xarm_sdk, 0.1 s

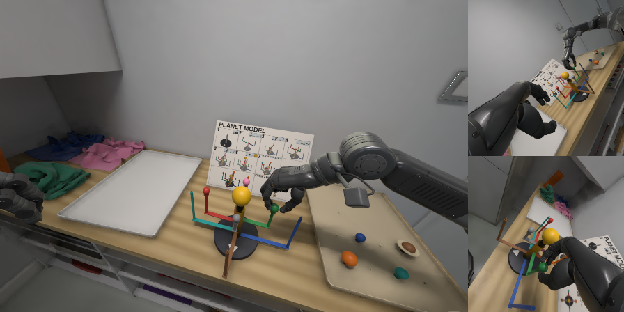R 374 -265 951, 5 5 -100, 72 69 7, 19, tips 14 29 124, 24 62 125, 6 65 125, -10 43 56, -22 42 51. L 375 169 1078, 16 -39 -91, -33 84 -42, 42, tips 15 -18 124, 24 -75 125, 6 -75 125, -10 -40 66, -22 -39 59. Base. Head -23 23. Camera 171 -36 1273, 77 -36 -53, -38 -92 7
right.set_servo_cartesian([374.0, -265.1, 951.0, 176.1, 0.0, 134.0])
right.set_gripper_position(169)
right.move_thumb(14.2, 29.5, 124.3)
right.move_index(24.0, 62.5, 125.4)
right.move_middle(5.5, 64.6, 124.9)
right.move_ring(-10.1, 42.9, 55.9)
right.move_little(-22.0, 42.0, 50.9)
left.set_servo_cartesian([375.3, 168.6, 1078.3, -155.0, 0.1, -158.4])
left.set_gripper_position(370)
left.move_thumb(15.2, -18.4, 124.4)
left.move_index(23.5, -75.0, 125.3)
left.move_middle(6.2, -75.4, 125.2)
left.move_ring(-9.9, -40.3, 65.6)
left.move_little(-21.6, -39.4, 59.3)
base.move(0.0, 0.0, 0.0)
head.move(-22.8, 22.9)

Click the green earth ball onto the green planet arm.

right.set_servo_cartesian([371.7, -268.9, 978.2, 176.1, 0.0, 134.1])
right.set_gripper_position(328)
right.move_thumb(14.7, 19.0, 124.3)
right.move_index(24.0, 75.3, 125.3)
right.move_middle(6.0, 76.3, 124.8)
right.move_ring(-10.1, 41.9, 59.9)
right.move_little(-21.5, 40.5, 53.4)
left.set_servo_cartesian([375.2, 168.2, 1078.4, -155.0, 0.1, -158.4])
left.set_gripper_position(374)
left.move_thumb(15.4, -18.5, 124.4)
left.move_index(23.5, -75.8, 125.8)
left.move_middle(6.2, -76.1, 125.2)
left.move_ring(-9.9, -40.2, 65.3)
left.move_little(-21.3, -39.4, 58.7)
base.move(0.0, -0.1, 0.0)
